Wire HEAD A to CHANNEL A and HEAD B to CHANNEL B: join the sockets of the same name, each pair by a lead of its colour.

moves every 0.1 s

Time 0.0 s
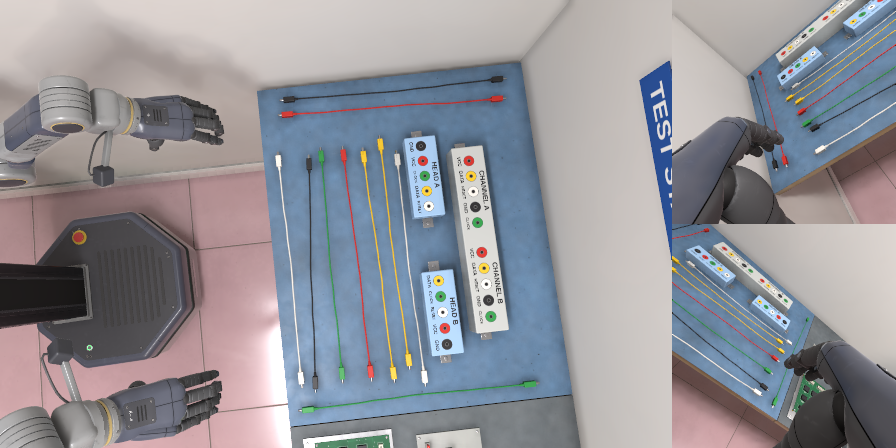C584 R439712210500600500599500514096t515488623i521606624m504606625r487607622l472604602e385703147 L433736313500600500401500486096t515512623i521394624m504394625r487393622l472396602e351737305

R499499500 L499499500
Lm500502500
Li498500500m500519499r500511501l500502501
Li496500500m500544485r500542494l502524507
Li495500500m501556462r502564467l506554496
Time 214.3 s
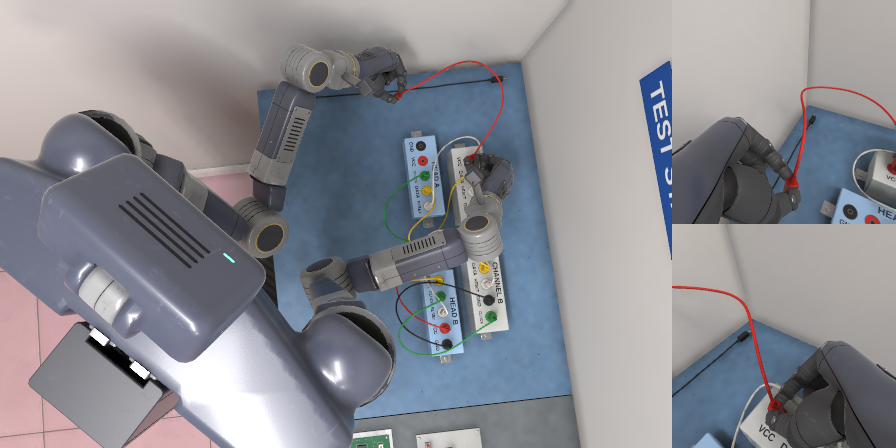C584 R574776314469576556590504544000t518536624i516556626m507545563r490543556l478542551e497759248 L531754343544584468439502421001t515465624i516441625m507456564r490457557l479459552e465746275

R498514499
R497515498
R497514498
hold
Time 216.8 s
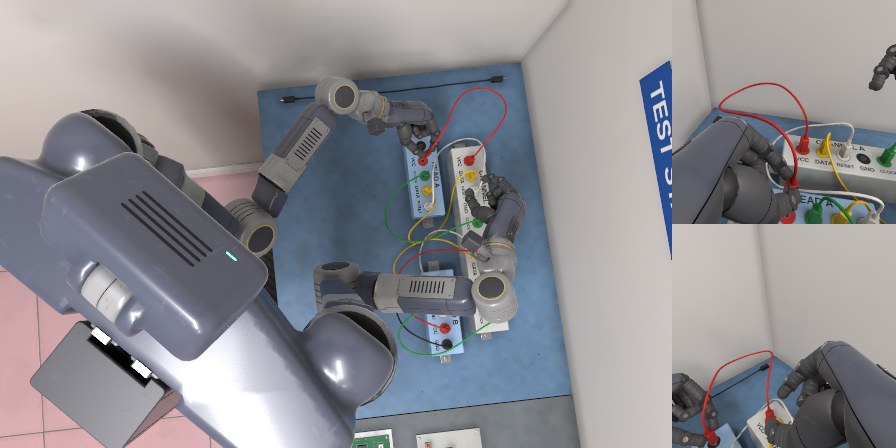C584 R568750293467571563575480562012t515528624i515566626m506544574r490540566l479539559e501760243 L549773318541571442413511452002t515465624i516442624m506456565r490457558l478459553e459750275

R489516489507492496500e489506460 L499518499498505498500t501494498i501506498
R495512496505495498500e494501482 L499510500t500495499i500504499r500500499
hold
hold
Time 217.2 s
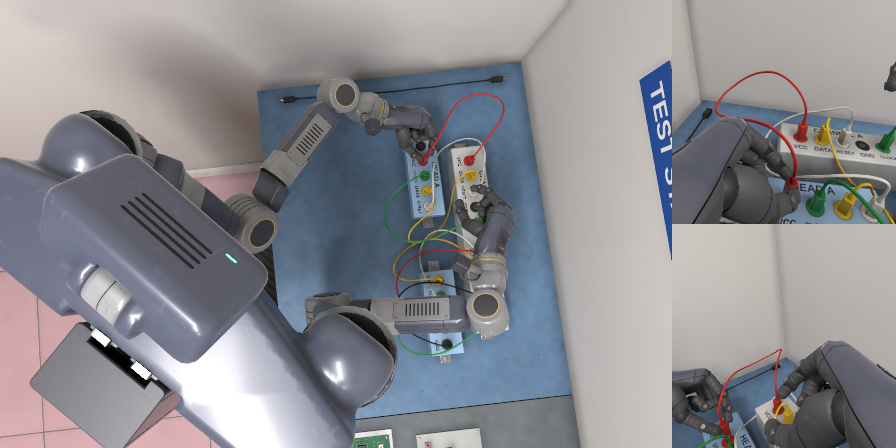C584 R566755291465567565570473566012t515528624i515566626m506544574r490540566l479539559e498761233 L549779318540569439411512455002t515465624i516441625m506456565r490457558l478459553e459750277

Lt501495499i501505499
R498499499 L499499499
R498499499500500499500
hold
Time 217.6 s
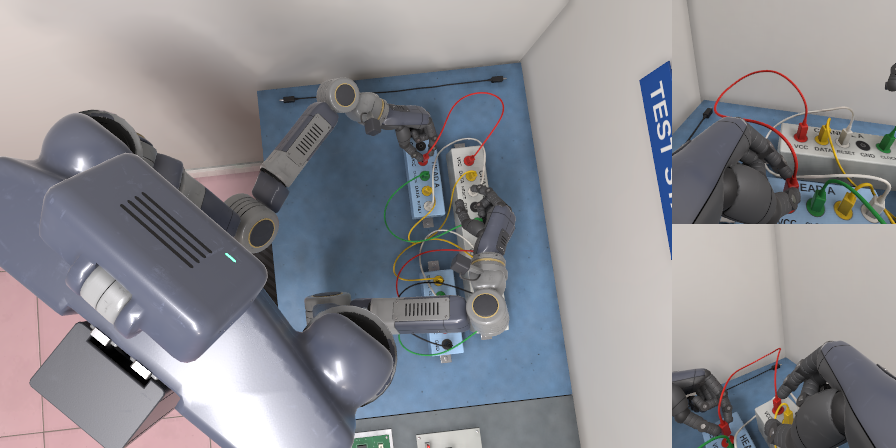C584 R566754290465568565570473566012t515528624i515566626m506544574r490540566l479539559e498761233 L549779318540569439411512455001t515465624i516441625m506456565r490457558l478459553e459750277

R499500500
hold
Lt501494498i501507498
L498501499t501493498
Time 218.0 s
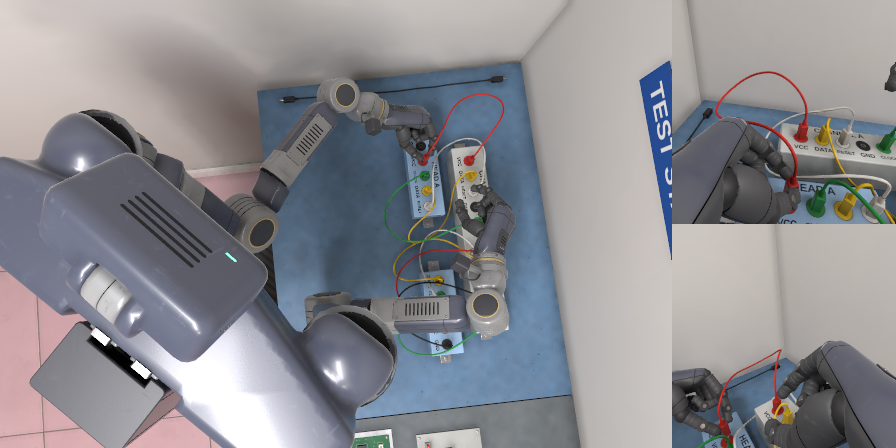C584 R566755291465568565570473566012t515528624i515566626m506544574r490540566l479539559e498761233 L549779318540569439411512455001t515465624i516442625m506456565r490457558l478459553e459750277

L498502499501500500500m500499499l500500499
L499504499
L499505500
L498505500
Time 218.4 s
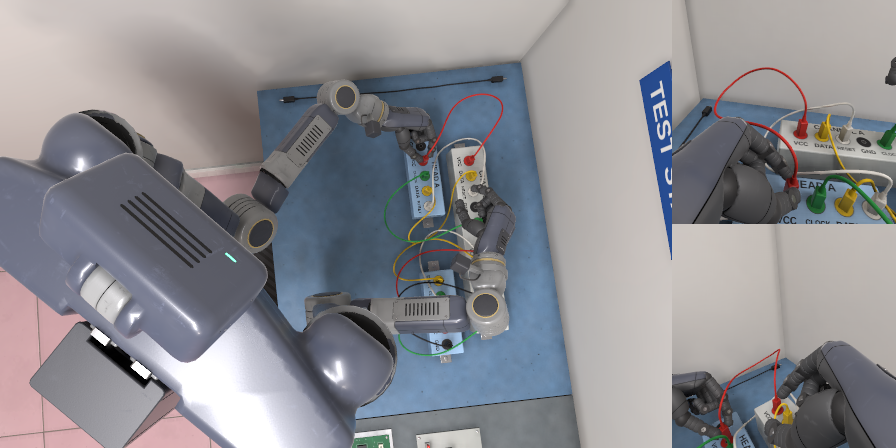C584 R566755290465568565570473566012t515528624i515566626m506544574r490540566l479539559e498761233 L549780318540569440411512455002t515465624i516442625m506455564r490457557l478459552e459751277

L498505500
Lt501491497i501509497m500500499r500500499l500499500
Lt500490497i501510496l500499499
Lt500492498i501509497r500499499
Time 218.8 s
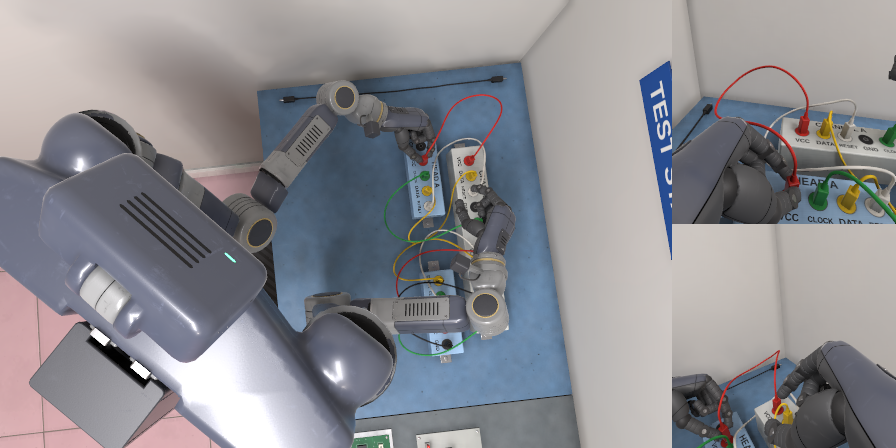C584 R566755290465568565570473566012t515528624i515566626m506544574r490540566l479539559e498761233 L549782318540569440411512455001t516464624i516442625m506455563r490457557l478458552e458751278

Lt500490497i501510496
Lt501488496i502511496
Lt501486495i502513495
Lt501484495i503514495
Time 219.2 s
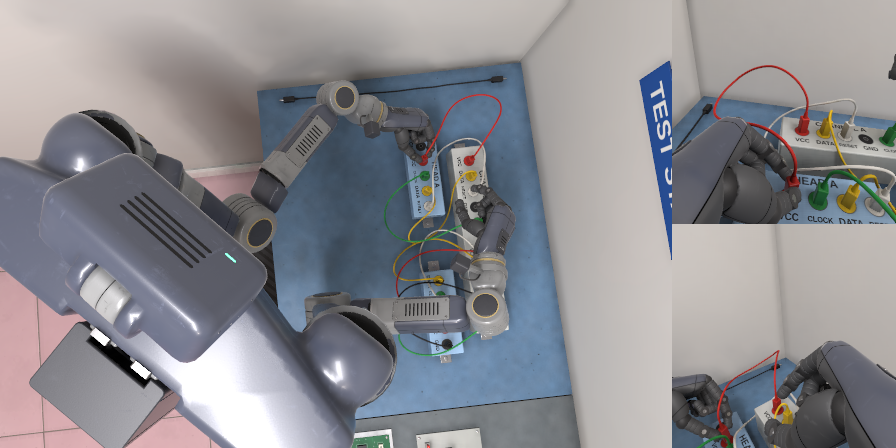C584 R566755290465568565570473566012t515528624i515566626m506544574r490540566l479539559e498761233 L549782318540569440411512455001t516464624i516443625m506455563r490457556l478458551e458751278

Lt501484494i503515494m500500499
hold
hold
hold
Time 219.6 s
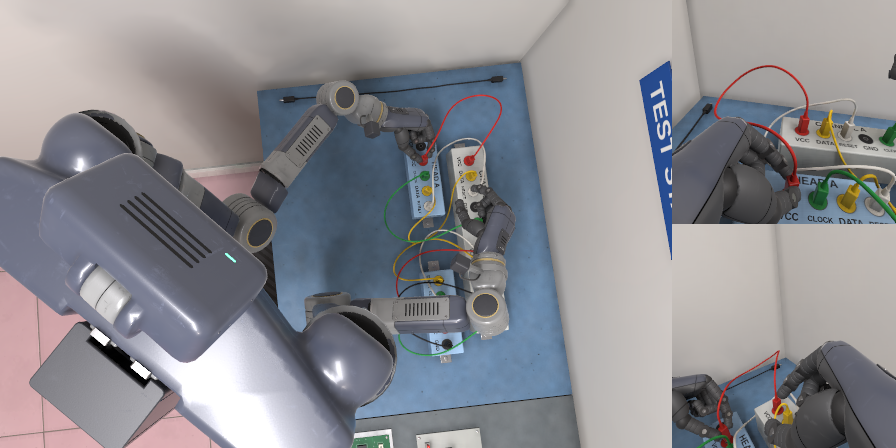C584 R566755290465568565570473566012t515528624i515566626m506544574r490540566l479539559e498761233 L549782318540569440411512455000t516464624i517442625m506455562r490457556l478458551e458751278

Lt500488496i501513495
Lt499493498i500508497r500500499
Lt499495499i500507498
Lt500494498m500500501
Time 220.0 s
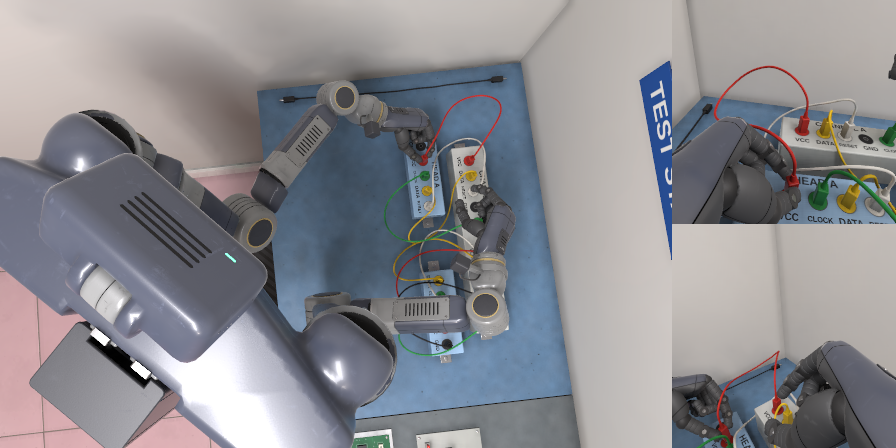C584 R566755290465568565570473566012t515528624i515566626m506544574r490540566l479539559e498761233 L549782318540569440411512455001t516465624i516442625m506455562r490457556l478458551e458751278

Lt500492498i501508498
Lt501489497i502510497
Lt501488496i502512496
Lt500487496i502513495
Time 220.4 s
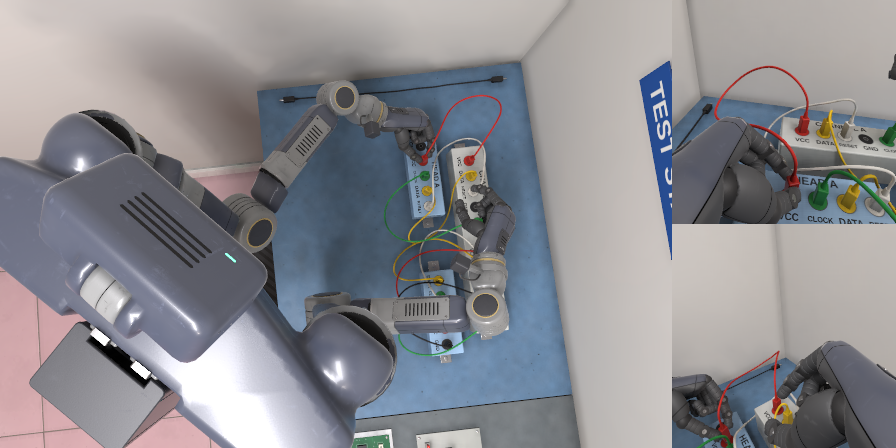C584 R566755290465568565570473566012t515528624i515566626m506544574r490540566l479539559e498761233 L549782318540569440411512455001t516464624i516442625m506455563r490457556l478458551e458751278

Lt500490497i501510496m500500499
Lt500494498i501507497
Li501506498m501500500r500500501
L499502499t500490497i502510497m500500501l501500501
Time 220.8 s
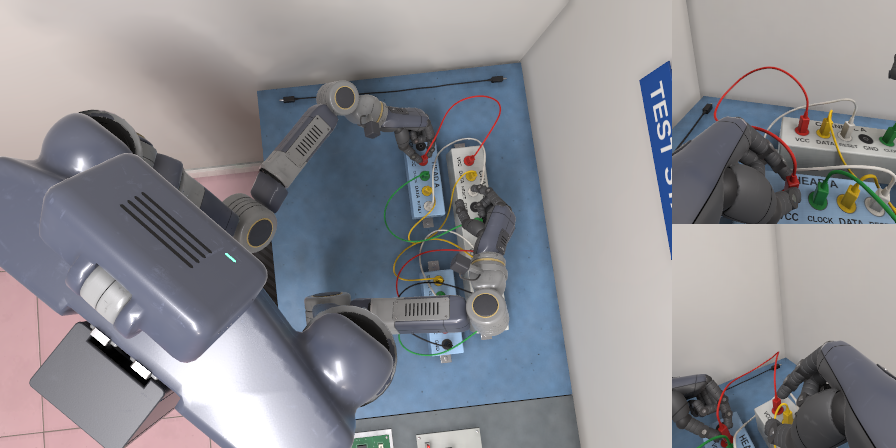C584 R566755290465568565570473566012t515528624i515566626m506544574r490540566l479539559e498761233 L549782318540569440411512455001t516465624i516442625m506455562r490457556l478458551e458751278

L498505499t501484494i503515494
L498508499t501480493i503519492
L498511498t502477491i504523490
L498511498t502474489i505526488l500500499
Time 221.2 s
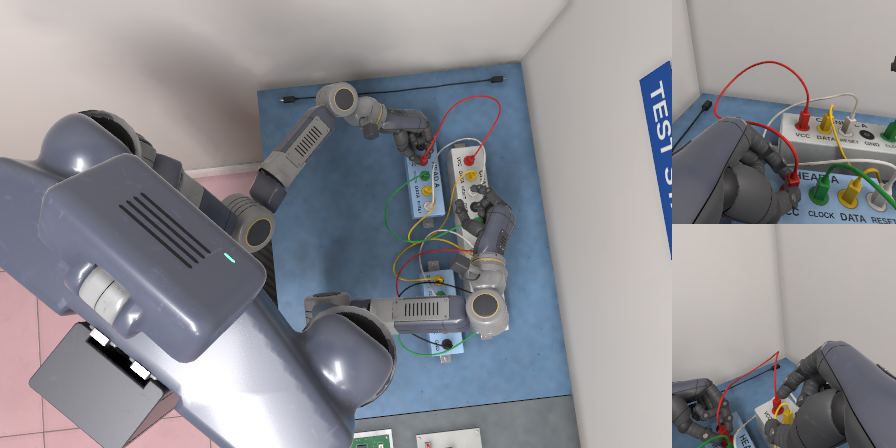C584 R566755290465568565570472566012t515528624i515566626m506544574r490540566l479539559e498761233 L548784318540569440411512455000t516464624i516443625m506455563r490457557l478458552e457751278

L497510498t502471486i506529485m500500499r499500499
L497508498t502469484i507533482
L498508498t502468483i507534480
L498507499i507535480
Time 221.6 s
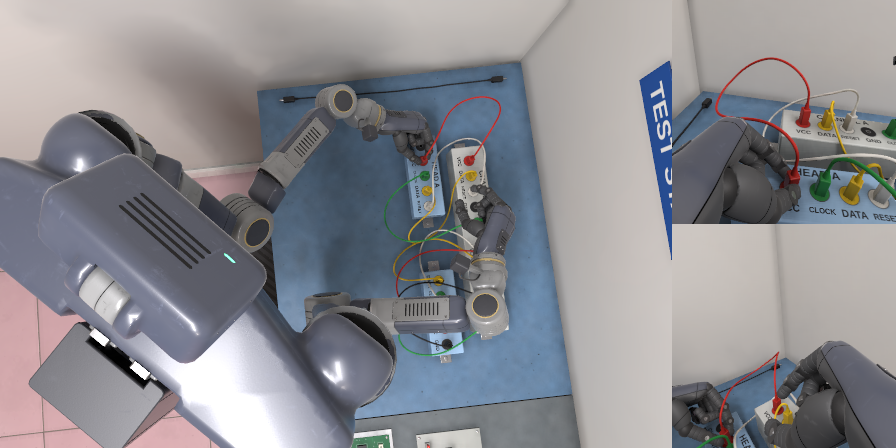C584 R566755290465568565570472566012t515528624i515566626m506544574r490540566l479539559e498761233 L548786318541569440412513455000t517462623i516442625m506455563r489457556l478458551e457752278

Lt501469484i507534480
hold
hold
R500498507497499498500e504499514 L497505499t499482492i503521491
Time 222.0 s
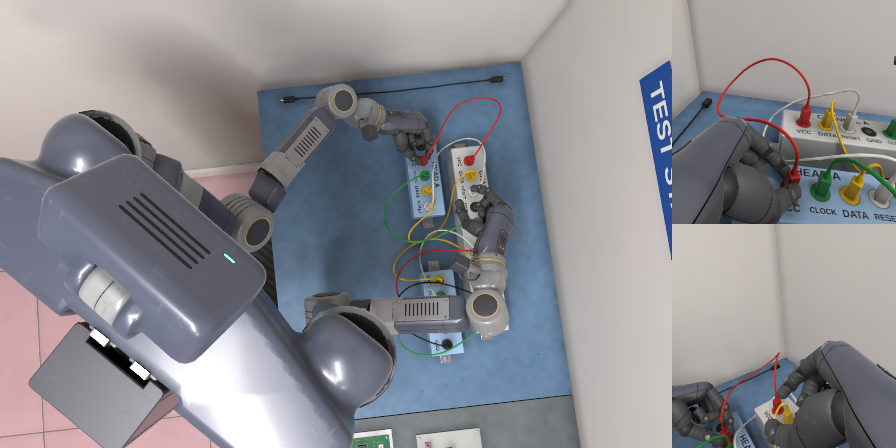C584 R566755290465568565570472566012t515528624i515566626m506544574r490540566l479539559e498761233 L548786318540569440412513455000t518462623i516442625m506455562r489457556l478458551e457752278

R503496514494498496500e509497527 L497503499t500498500i500502500e503499499
R506495518493498495500e511495531 L497500500t500502500i500499500
R506497521491498494500e510493531 L496496501501500501500t500503500i499498500
R505499523490498492500e509493529 L495490503502499501500t500504500i500498499
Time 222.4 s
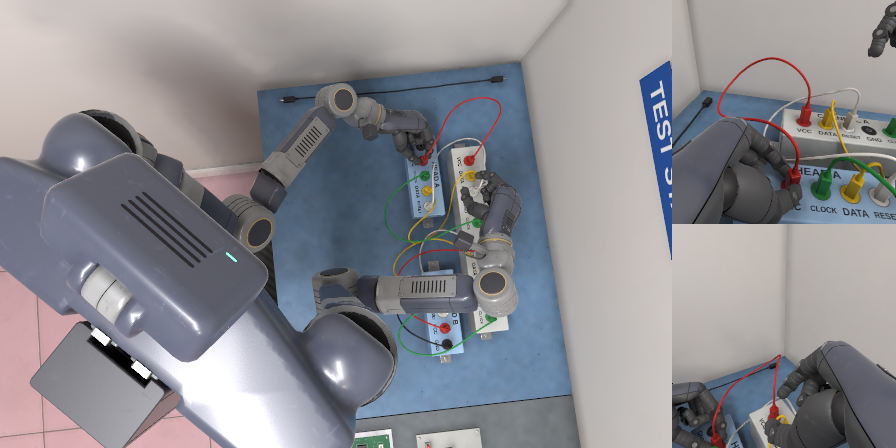C584 R569754298468577556566475571012t515528624i515566626m506544574r490540566l479539559e502759246 L548785318539570440411512455002t518463623i516438626m506455562r489457556l478458551e457751277

R505500523490497491500e508493524 L493483505502498501500t499507500i499496499m500500502r500501502l500501501
R505501522490497491500e508492521 L490478507504497502500t498507500i499496499m500501505r501503503l500501504
R505501522491497491500 L487475508506495504500t498505501i499497500m500501505r500502506l501502506
R505502523491497491500 L485475509508493506500t498503501m500503506r500500505l501500504
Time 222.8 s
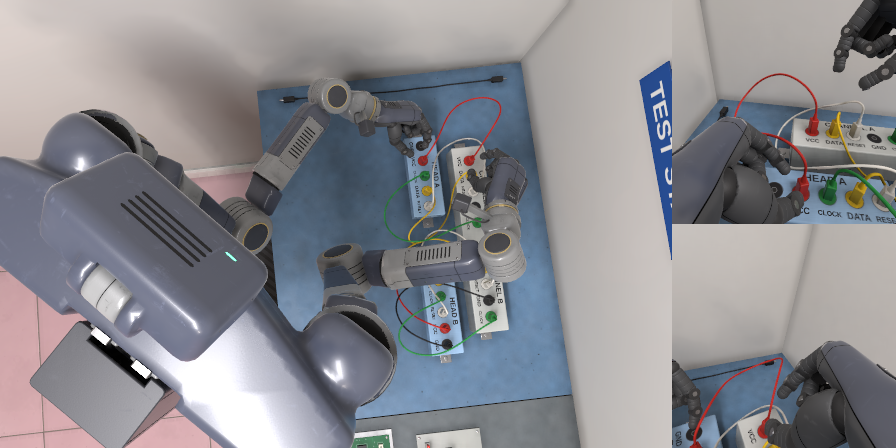C584 R572755308477588542559478578012t515528624i515566626m506544574r490540566l479539559e505756255 L544777322540575447413511451011t517470624i515434625m506456566r490459559l478460554e456752275

R506502523491497491500 L483476509510491507500m500502505r500500504l500500502
R506503523491497491500 L480479510511489508500i500501500l500500502
R505503522491496490500 L479481510511489509500r500500502
R505503522492496490500 L478484510511489510500m500499502r500500502e497499492
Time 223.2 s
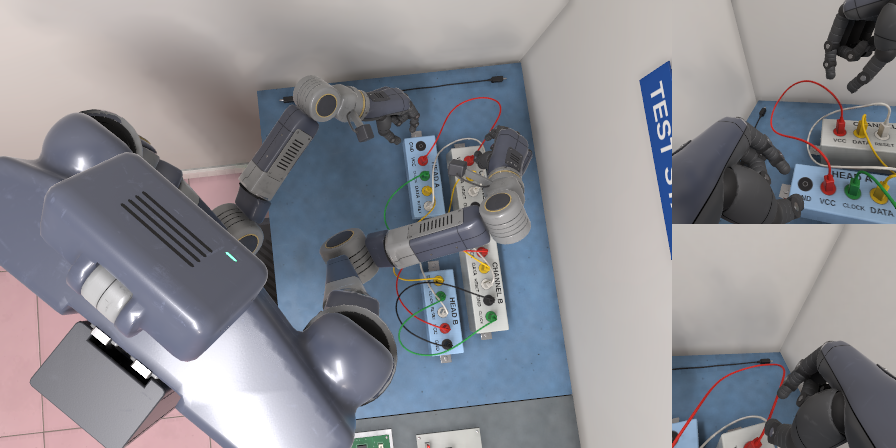C584 R575757318488595528552482584012t515528624i515566626m506544574r490540566l479539559e508753261 L536768327536587466421510440011t515472624i515433625m506458571r490459563l478460557e451753272

R505504522492497490500 L477487511511489511500r500500502l501500501e499498492
R505505522492497489500 L476489511510489511500l501500501
R504505522493496489500 L475491511510490511500m500499502r500500501
R504505522493496489500 L474494511510490512500l500501501
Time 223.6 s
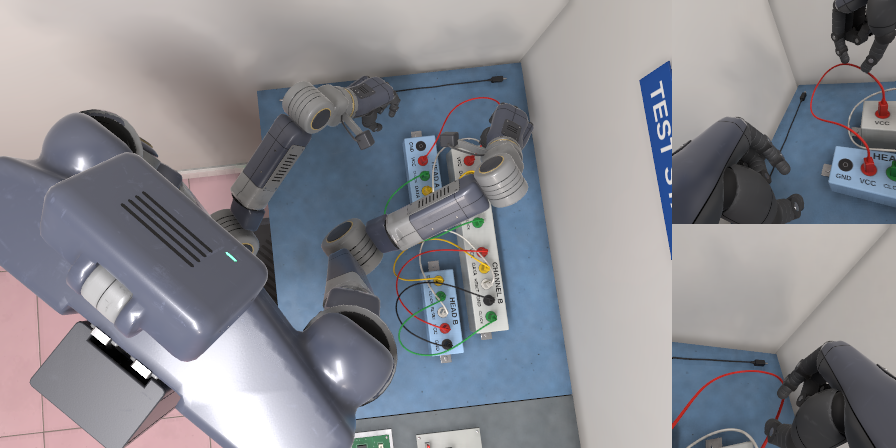C584 R579759327502599515544485589012t515528624i515566626m506544574r490540566l479539559e509751265 L525763333525596486431508428012t515472624i515434625m507457573r490459565l479460558e450753269

R505506522493496489500 L474495511509489513500
R505506522493495489500 L474497511509489513500r500501501
R505507521494495489500 L475499511508490513500
R505507520494496489500 L474501511507490513500e500499498
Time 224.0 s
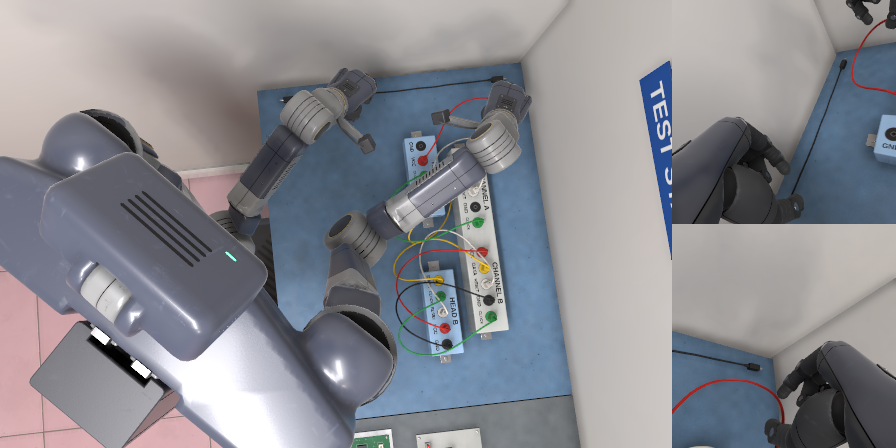C584 R582762337518598505535488593012t515528624i515566626m506544574r490540566l479539559e510749268 L513762339507600502442506419012t515472624i515434625m507457574r490460566l478461559e448754269

R504507520494496488500 L474503511507490513500e500499498
R504508521495495488500 L474505511507490514500
R504508521495495488500 L475506510507490514500
R505509520495495488500 L475507510506489514500
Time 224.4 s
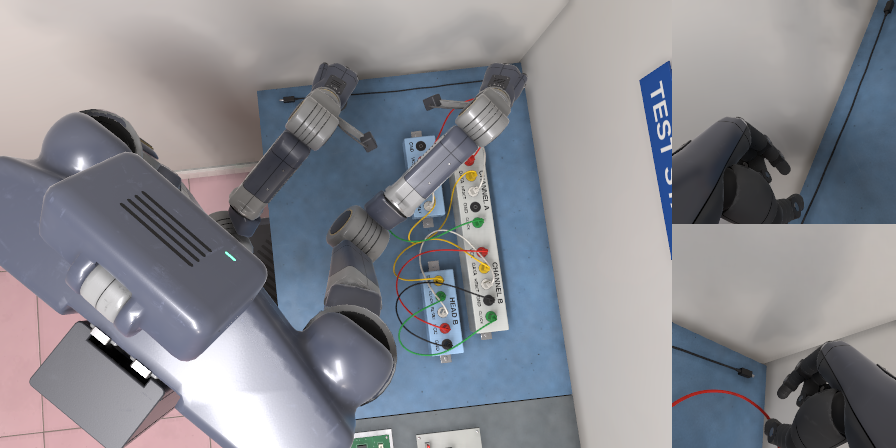C584 R585766346535594498527492596012t515528624i515566626m506544574r490540566l479539559e511747271 L501764344485598512455504411012t515472624i515434625m507457574r490460566l478461559e447754269

R504510519495495488500 L476509510505490514500
R504510519496495488500 L476511511505490514500
R504511519496495488500 L476513510504490515500
R504513518496494487500 L477515509503490515500
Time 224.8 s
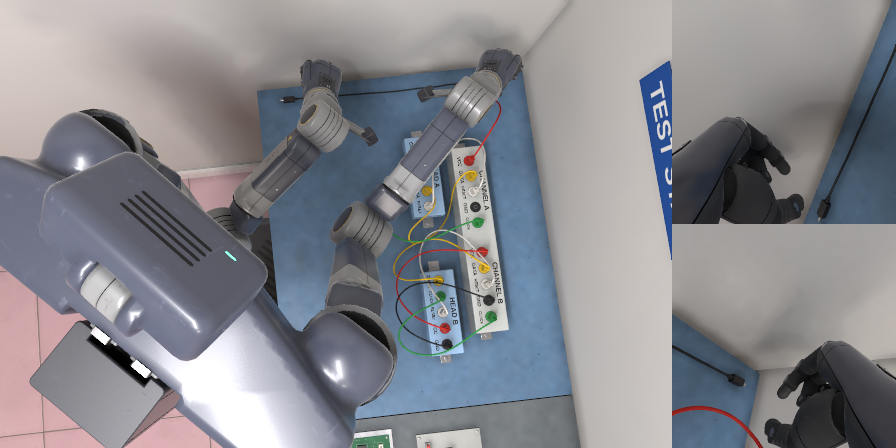C584 R588771355552585495518495598012t515528624i515566626m506544574r490540566l479539559e513745272 L489768349462591515469502405012t515472624i515434625m507457574r490460566l478461559e447755271

R504514517496494487500 L479517509503490514500
R504515515497495487500 L481519509503490515500
R503517513497495487500 L483522508502490515500e509497503
R502519510497494488500 L487523506501491513500e511496502
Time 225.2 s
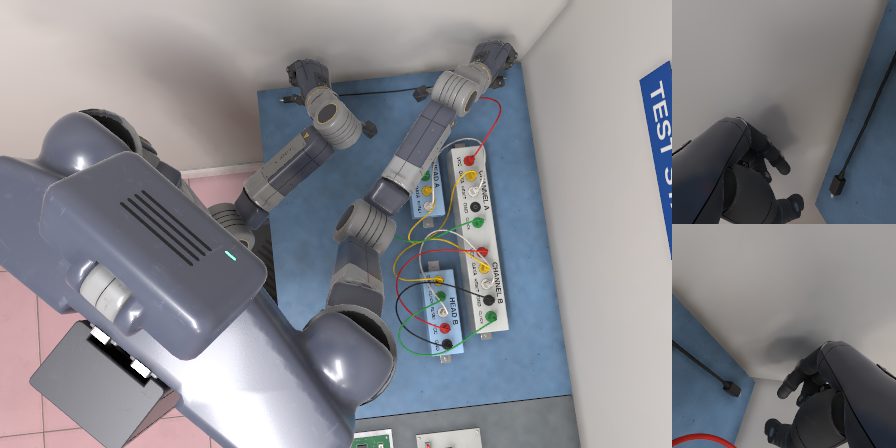C584 R591778362568573495509499600012t515528624i515566626m506544574r490540566l479539559e514745273 L480777353440579510484501401012t515472624i515434625m507457574r490460566l478461559e448755273

R501519507498494489500 L492521503501493511500
R500515503499496492500 L496515501500496507500
R499506501 L498506499500498503500
R499500499 L499501499
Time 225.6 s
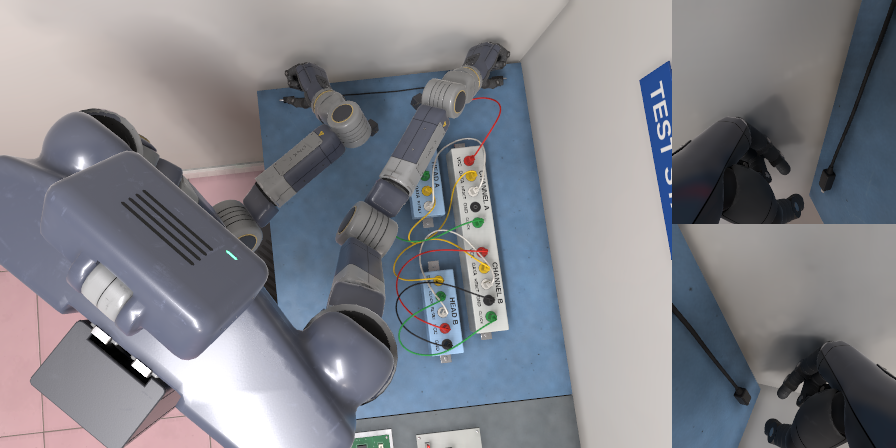C584 R591784365577564498503500600012t515528624i515566626m506544574r490540566l479539559e515745272 L477783354431572506491500400012t515472624i515434625m507457574r490460566l478461559e451754274

hold
R499499499
R499505499 L499505499
R500514499500499500500 L499515499
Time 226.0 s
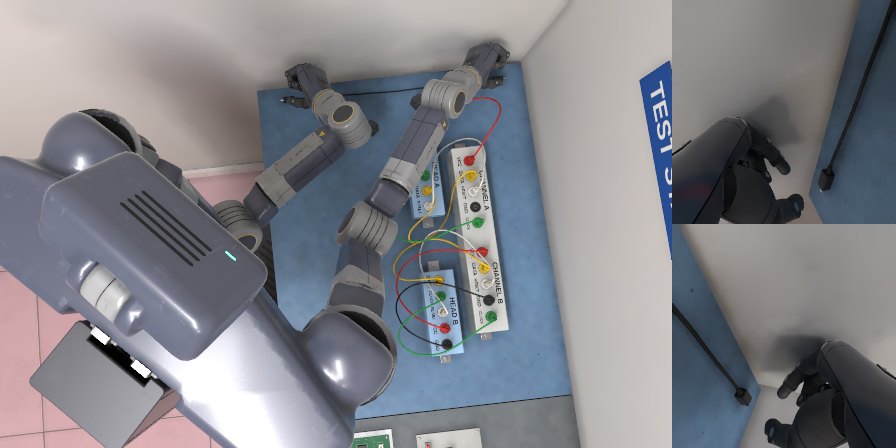C584 R591784365577564498503500600012t515528624i515566626m506544574r490540566l479539559e515745272 L477784354431572506491500400012t515472624i515434625m507457574r490460566l478461559e451754274

R500520499500498500500 L499521499500501500500
R500520499 L500521500
R499517499500499500500 L500517499
R499511499500498500500 L499512499
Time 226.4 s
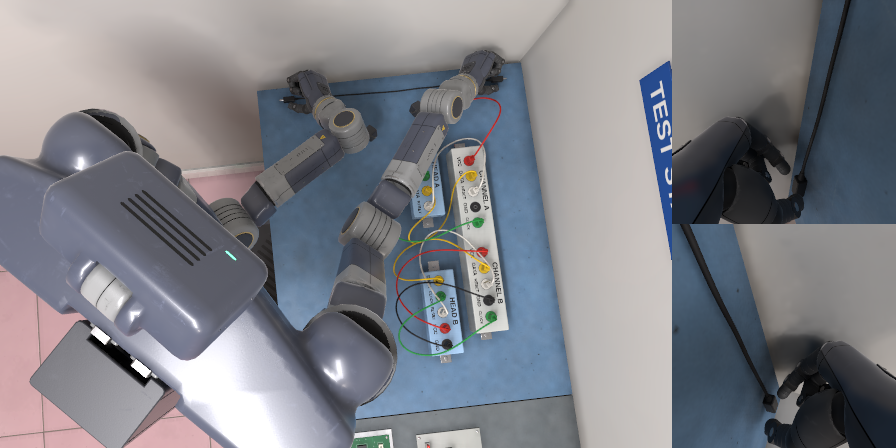C584 R591793365577564499500500600012t515528624i515566626m506544574r490540566l479539559e517745272 L478793354431572506490500400012t515472624i515434625m507457574r490460566l478461559e449755275

R500506499 L499507499
hold
hold
R499500499 L499500500t500501500
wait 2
Rt500504500i500494500 Lt500495500i500504500
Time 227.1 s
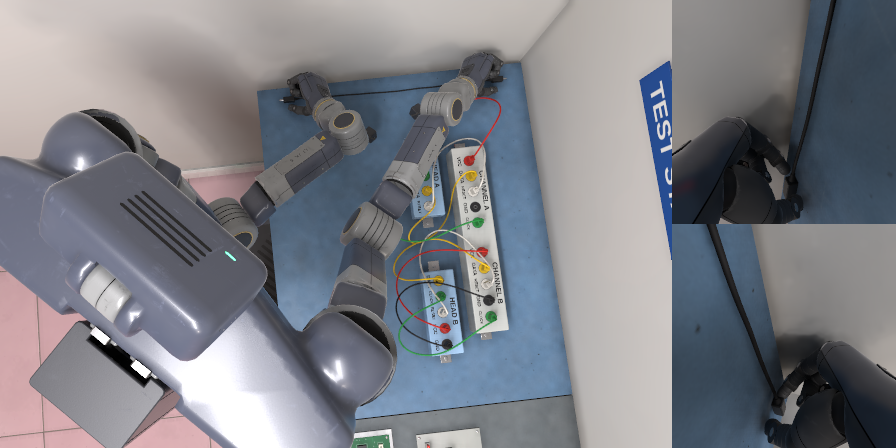C584 R592795365577564501499500600012t515528624i515566626m506544574r490540566l479539559e517745272 L478795354431572506490500400012t515472624i515434625m507457574r490460566l478461559e449755275

hold
Rt500504500 Li500504500
Rt500504500i501492499 L499501499t500495500i500505500
Rt500504500i501492499 Li501505500
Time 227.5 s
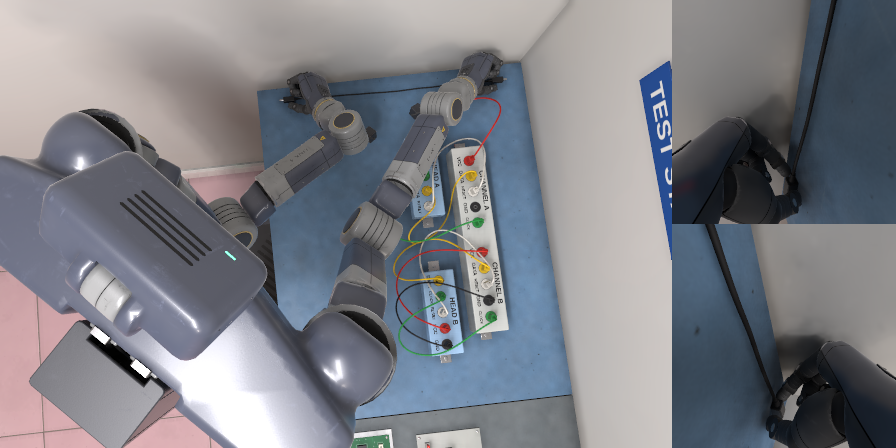C584 R591795365577564501499500600006t515532624i515562626m506544574r490540566l479539559e517745272 L477795354431572507490500400006t515467624i515436626m507457574r490460566l478461559e449755275

R500499498t500504500i501492499 Lt501495500i501506500
Rt500504500i501493499 L499501499t500495500i501508500
Rt500502499i501495498 Lt500495500i501508499
Rt501506498i502491497m500500498r500500499l500501499 L499500499t500499500i501506499
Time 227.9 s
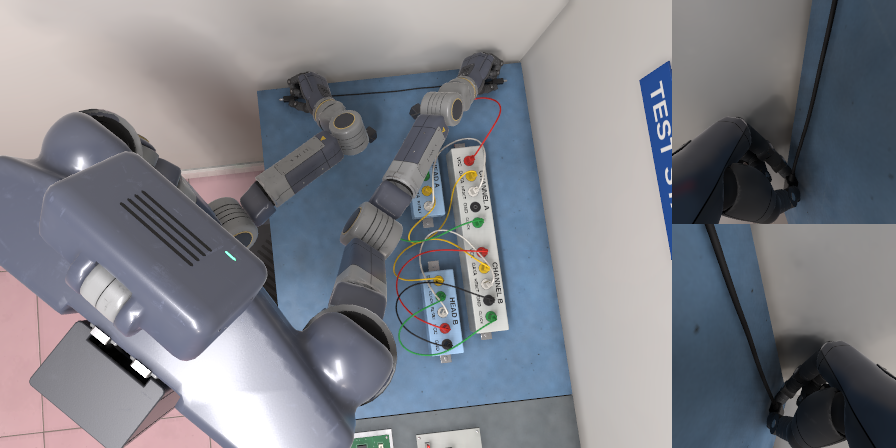C584 R591795365577564501499500600002t515534625i516558626m506544574r490540566l479539559e517745272 L478795354431572507490500400000t515463625i515438627m507457574r490460566l478461559e449755275

Rt501510496i502488495m500500497r500500497l501500497 Lt501495498i502509497r500500499
R499499499i502489496 Lt501490496i502513495m500500497r500500497l501499498
Rt501510497i502488496m500500497r500500497l501501497 Lt502487495i503515495
Rt500507498i501492497m500500497r500500497l501501497 Lm500500497r500500497l501499497
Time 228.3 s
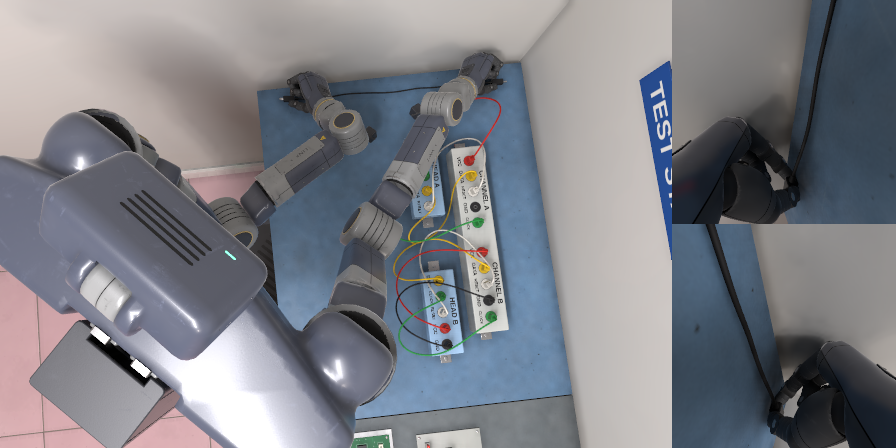C584 R592795365577564500499500600001t515535624i516557625m506544571r490540563l479539556e517745272 L478795354431572507490500400000t515463624i516441626m507457572r490460564l479460558e449755275

Rt501504499i501495498m500500497 Lm500500497r500500497
Rm500500497r500500497l500500498 Lm500500497r500500497l500500498
Rm500500497r500501498l499501499 L499501499500501499500m500500497r500500497l500500498
Rt500504499i501494499
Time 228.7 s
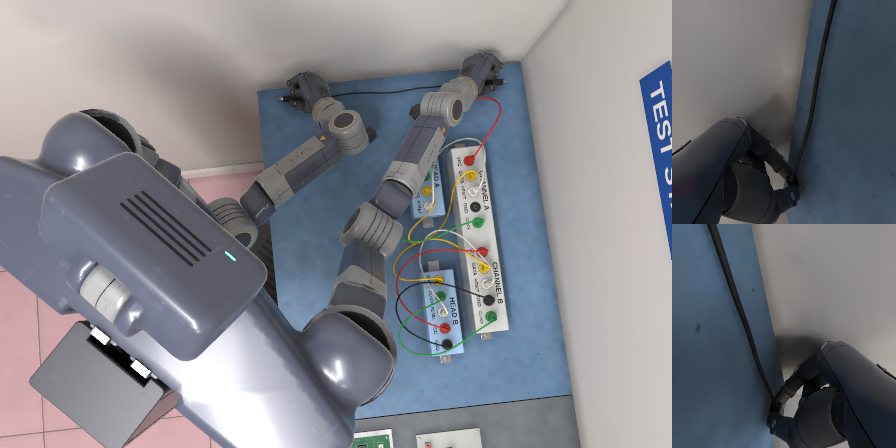C584 R592795365577564500499500600001t515534624i516558625m506544568r490540560l479540554e517745272 L477795354431572507490500401000t515462624i516441626m507457568r490460561l479460555e448755275

L500501499500500500500m500500497r500499497l500499498
hold
hold
R500493500500501501500t501506498i501494498r500501500 L500495499499501498500t502486495i502516494m500500497r500499498l500499498
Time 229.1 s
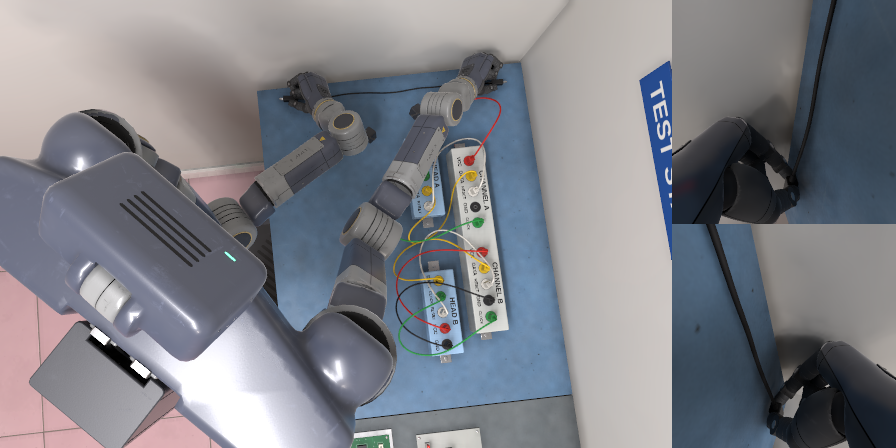C584 R591795365577564500499500600002t515534624i516557626m506544567r490541559l478541553e517745272 L477795354431572507490501400000t515462624i516441626m507456566r490459558l478459553e448755275

R499486499500503504500 L500488498499502496500
R498476499501505507500m500500499r499501499 L500477498500503492500t502487496i501514495m500499498
R498468498501507509500 L500469498500504489500t502492498i501509498m500499499r499499499l500500499
R497460495500509512500l501500499 L501464496500504487500t502493498i501507498m500499500
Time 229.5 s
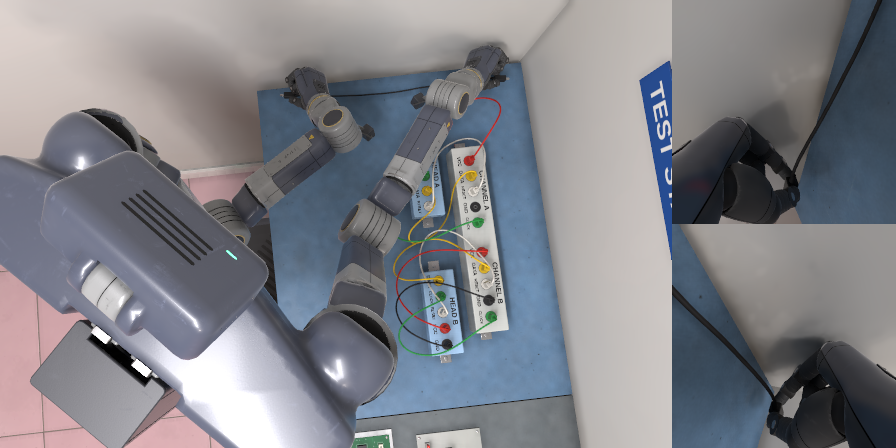C584 R591786364570571496507500600001t515534624i516557626m506544566r490542559l478541553e516744273 L478786354440579510485501401000t515463624i516441626m507456563r490459557l478458551e444757274

R496456493501510514500 L502461494499505487500t502492498m500500501r500499500l501501501
R497454491502510515500t500508498i501492497m500500499 L503460492499505487500r500499501e500499494
R498454488502510515500t500509498i501491497m500501498r500501498l500500499 L504460490499505487500t501491497i501509497e505497492
R498456484502511514500t501511497i502489496l500501499 L505461488498505487500i501508498m500500501r500500501
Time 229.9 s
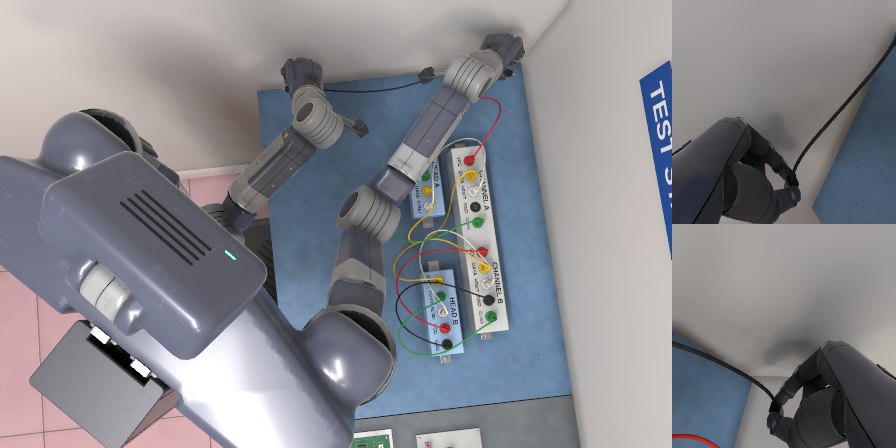C584 R589767360551585488521500598001t515534624i516557626m506544565r490542558l478541553e516739279 L481769351458590513478504402000t515463625i516441626m507456564r490458557l479459552e443757272

R497457481503511514500t501512496i502488496m500501498 L506462486498505487500
R497459477504510514500t501513496i502487495l500501499 L508463485498506487500t502492498
R497461474504510514500t502514496i502486495e500486511 L509465483498506487500
R497464470504511513500e499487510 L511467481498505487500
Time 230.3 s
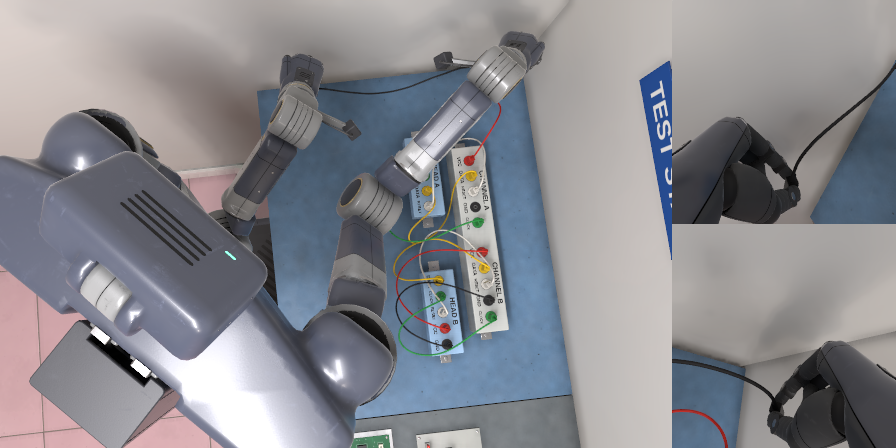C584 R587749351529595488536501593001t515535624i516557626m506545563r490543557l478542551e516734284 L485753344479597512471506405000t516463625i515440626m507456565r490458558l479459552e448754269

R496467467505511513500r500500499 L513470479497505487500
R497472463506511513500 L516473478497506487500
R497476460506511513500 L519475477497506487500e515488486
R497481457506511513500 L522479477496506487500e512488486
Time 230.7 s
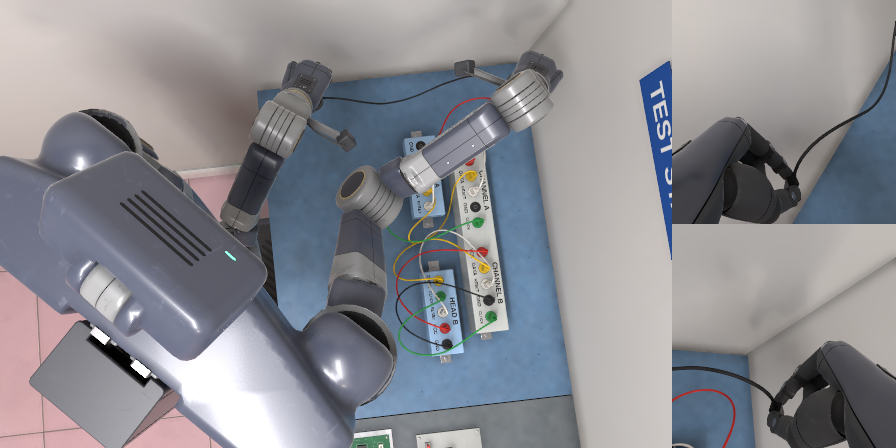C584 R585736335508599494551501586001t515535624i516557626m506545563r490543556l478542551e516731286 L493740335500600509464508407000t516463625i515441626m507456565r490458558l479459552e454749263

R496486455507511513500 L525484477496506487500e507491488
R496493453508511512500 L528489478496506487500
R495500453508511512500 L530493480496506487500
R495507453508511512500 L532498483495506487500
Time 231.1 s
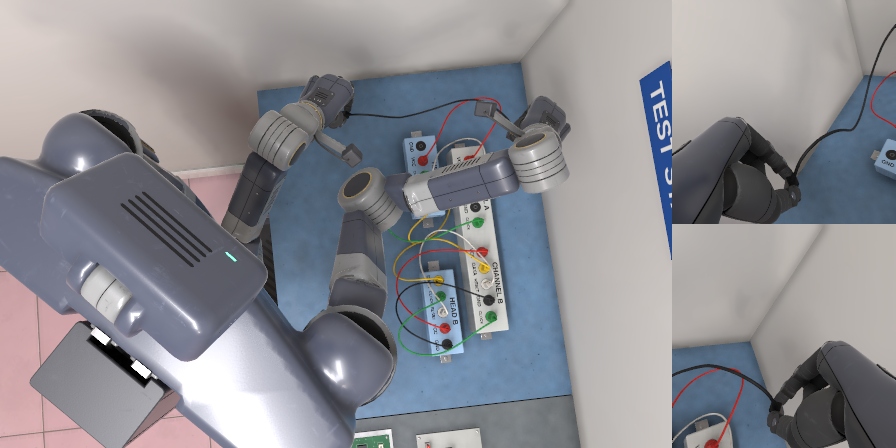C584 R582733316490599507564501577001t515535624i516557626m506545563r490543556l478542551e516732285 L507735325520598502457511410000t516463625i515441626m507456565r490458558l479459552e456746259

R495515455508511511500e498510492 L533503485495507487500
R495523459509511511500e494512491 L533507489495507487500t501491497i502509497
R494528463510511511500 L534510493495506487500t501490497i502511497
R495534469510511510500t501511496i502488495 L534513496494506487500t501488496i502512496m500500499r500499499l500499499
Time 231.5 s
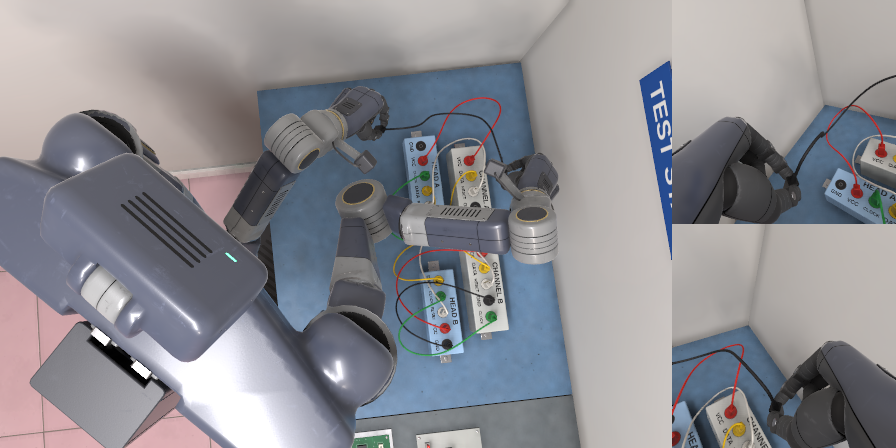C584 R579742298475594524576503565001t515535624i516557626m506545563r490543556l478542551e514738280 L524738319538592491450513414000t516463625i516441626m507456565r490458558l479459552e453748259

R495539475510511509500t501509497i502489496m500500499 L533516498494507487500t501487495i502513495e493506506
R496542480511511509500t500505498i501494498 L533519502495507487500t501486495i502515495m500499498r500499498
R497542485511510508500m500499501r500500501l501499501e480512487 L532521505495507488500t501485494i503516494
R497538490510509507500e481507492 L530523507494507488500
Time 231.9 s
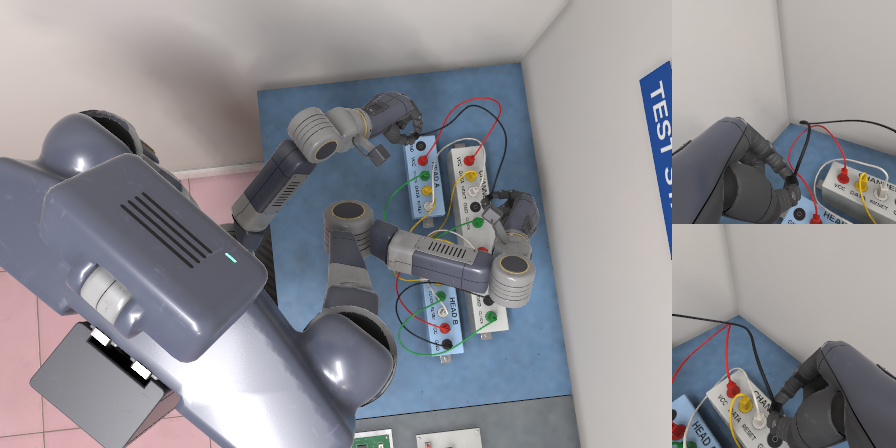C584 R578760290469584544585504552002t515534624i516557626m506545563r490543556l478542551e506746273 L540745319553582478443515419000t516462624i516441626m507455563r490457556l478458551e451750263

R498533494509508505500t501508498i501492498e484504495 L527524508493506488500
R499525497506506503500t501506498i501494498e489503497 L518522508494505489500t501486495
R498517499504504502500 L510517507496505490500
R498508499m500500501 L503509504498503494500
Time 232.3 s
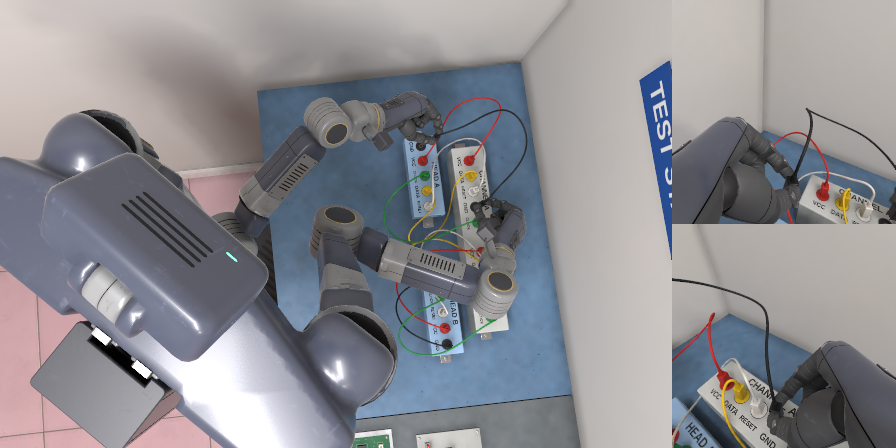C584 R578772289469577556589504544001t515534624i516557626m506544564r490543557l478541552e501747271 L549754322563570466439517423000t516463624i517441626m507455563r490457556l478458551e449753269

Rt500506499i501492498r500500501 Lt501488496i501513495
L499500500t501492498i500509497
Lt501493498i500508498m500500501
Lm500501501r500501501
